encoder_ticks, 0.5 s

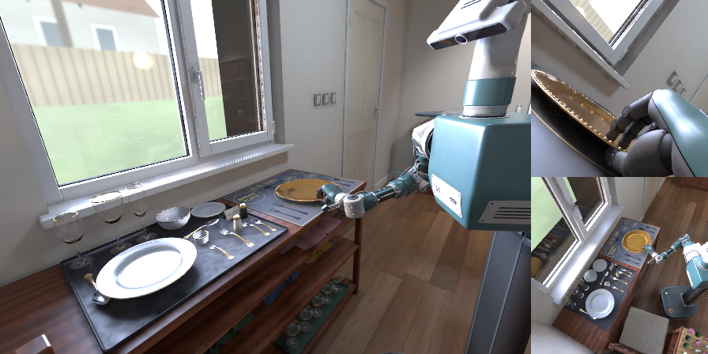R joints -28 50 -7 122 -47 -90 99, 371 -469 783, 36 -66 -66, 32 -57 75, 5, tips 16 38 124, 25 57 125, 5 58 125, -12 56 121, -27 57 108. Torso joints 604. Base. Camera 391 605 1245, 20 -93 -31, -98 -19 -7
1730,2621,1967,3439,1510,1027,3174,5,16,38,124,25,57,125,5,58,125,-12,56,121,-27,57,108,604,0,0,2048

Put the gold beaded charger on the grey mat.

1727,2626,1979,3456,1526,1023,3160,32,15,21,124,23,69,125,4,68,125,-12,68,121,-27,69,109,604,0,0,2048
